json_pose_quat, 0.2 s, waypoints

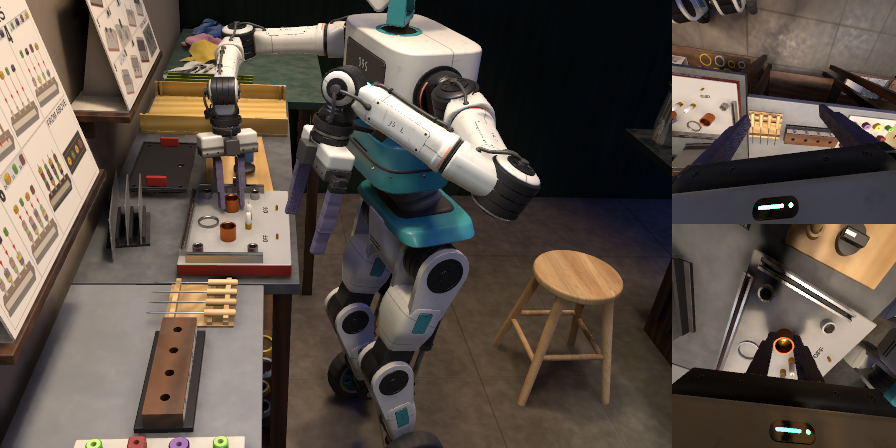R 435 -43 56, -1 18 -98, -100 -6 0, 34. L 397 350 212, 21 0 -98, 0 100 0, 128. Base. Camera 746 1279 806, -35 -79 -51, -93 37 7
{"right": {"position": [0.435, -0.043, 0.056], "rotation": [0.062, -0.724, 0.684, 0.063], "gripper": 0.034}, "left": {"position": [0.397, 0.350, 0.212], "rotation": [0.108, 0.001, 0.994, 0.000], "gripper": 0.128}, "base": [0.000, 0.000, 0.000]}

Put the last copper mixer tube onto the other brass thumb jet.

{"right": {"rotation": [0.059, -0.724, 0.684, 0.064], "gripper": 0.046}}
